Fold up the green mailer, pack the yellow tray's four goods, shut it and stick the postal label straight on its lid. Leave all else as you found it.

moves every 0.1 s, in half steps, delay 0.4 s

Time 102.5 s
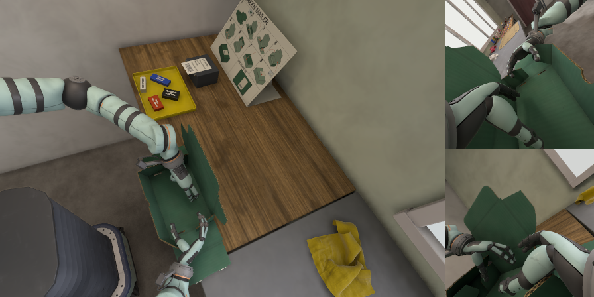C558 R498677289462502593592487538068t513499604i518579605m502580605e431677200 L492682316499600502425498566081t513508604i518413605m504413605e412638366

L499512497
hold
Rm499499501
L497500501
Lm499500500
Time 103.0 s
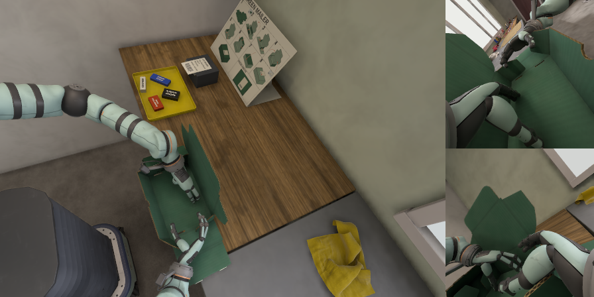C558 R498678289462502593592487538068t513499604i518579605m503580605e431677200 L494692317502600499424502565081t513508604i518413605m504413605e410643364

hold
R500500500499500502500
R502496501494500513500
R503492502490498524500
R504492500488498528500
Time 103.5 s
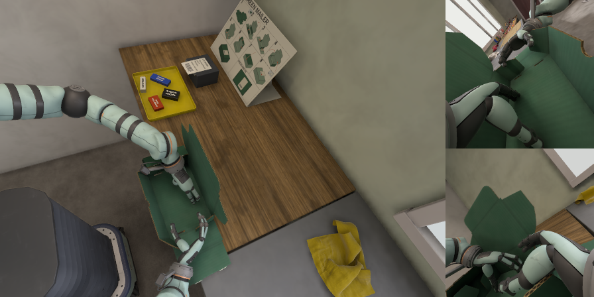C558 R498678289462502593592487538067t513499604i518579605m504579606e431677200 L494692316502600499424502565081t513508604i518413605m503413605e410643364

R506492501488498528500 Lm500501500
R505492503490498529500
R505492503488498528500m497501499
R503496502491498518500m496502499
Rm496503499
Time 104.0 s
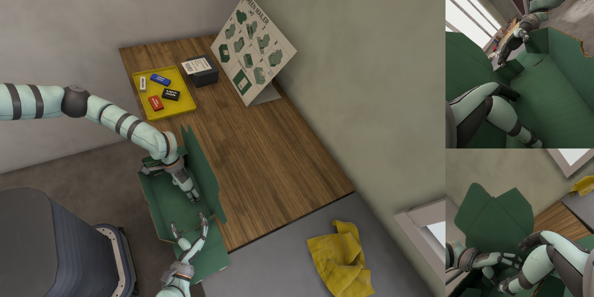C558 R499676289461503592592507539067t513499604i518579605m505578606e438674193 L494692316502600499424502565081t512508604i518413605m503413605e410643364

R500502500500500504500m496504499 Lm501500500
Rm495505499 Lt501500500
Rm495505500
Rm495505500
R501500503m495505500
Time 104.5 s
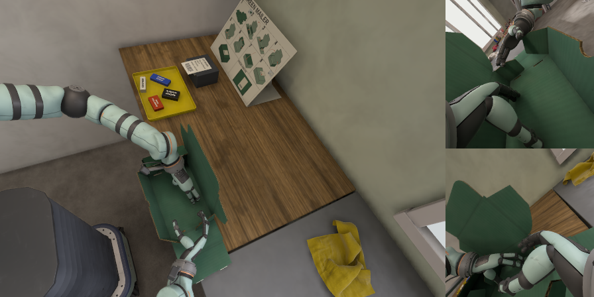C558 R499674290460503591590520539066t513499604i518579605m505577605e444670189 L494692316502600499424502565081t512508604i518413605m503413605e410643364

R500496504 Lm500501501
R498498511502500504500
R501502514504500505500
R501504510
R500506504498498503500 L497498501t500499500m501500500
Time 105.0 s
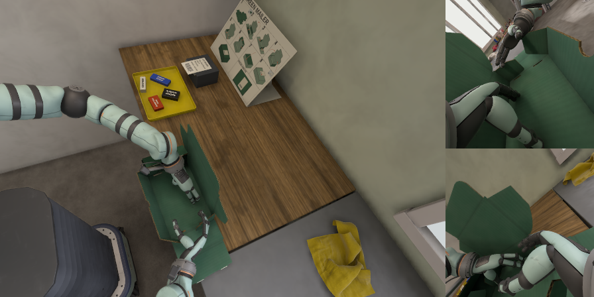C558 R499673290460503592590520539068t513499604i518579605m503580605e444670189 L494692316502600499424502565081t513508604i518413605m504413605e410643364

R499506502496498502500 L498484499
R500506500 L500464500
L497440501
L492424498500498500500t500501500m499500499
Rm496502499 L482426491497488501500
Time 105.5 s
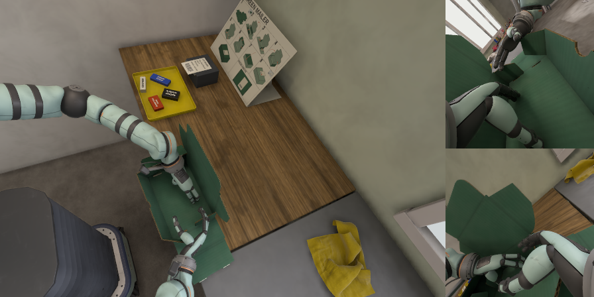C558 R499674292459501591590520540068t513499604i518579605m503580605e444670191 L493692316502600499424502565081t513507604i518413605m504413606e410643364

L471438482495476501500
L462462474491464499500
L456484469490456501500
L454492467489452503500
L454492467488452500500
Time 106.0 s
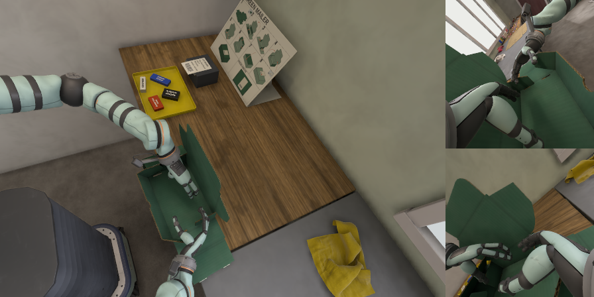C558 R499674292459502591590520540067t513499604i518579605m504579605e444670190 L490673314502600497418503557081t513508604i518413605m503414605e410635370

Rm495503500 L454494465488452500500
L457498467488452500500
L470514468490454501500
L485532467493460500500
L501546472497468501500
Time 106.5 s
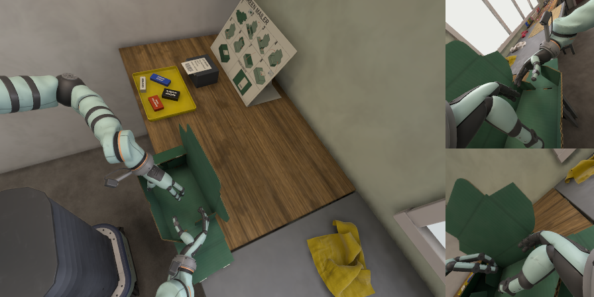C558 R499674292459502591590520540067t513499604i518579605m504579605e444670191 L479671306505599490402507520081t513508604i518413605m503413605e405640371

L508548479499478502500
L507530488500490500500
hold
Rm495502499
hold
